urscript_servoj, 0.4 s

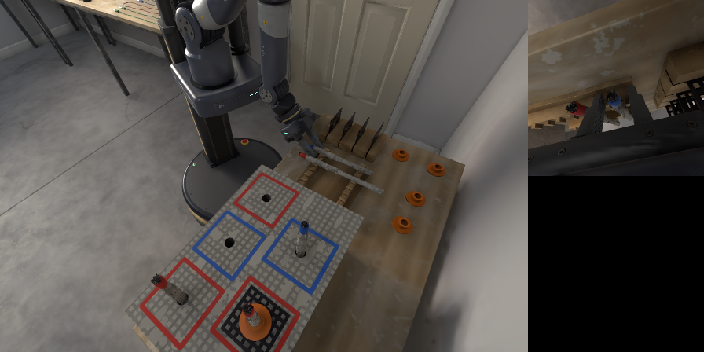R joints -22 61 122 -2 -45 0, 440 157 32, 62 27 -73, -40 92 0, 34. Torso joints 473. Base. Camera 850 -227 609, -56 27 -79, 50 86 -6
servoj([-0.3785, 1.0645, 2.1229, -0.0296, -0.7928, 0.0014])
rq_move(175)
set_torso([0.473])
set_base([0.000, 0.000, 0.0000])

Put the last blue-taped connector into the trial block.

servoj([-0.3780, 1.0721, 2.1115, -0.0297, -0.7885, 0.0009])
rq_move(254)
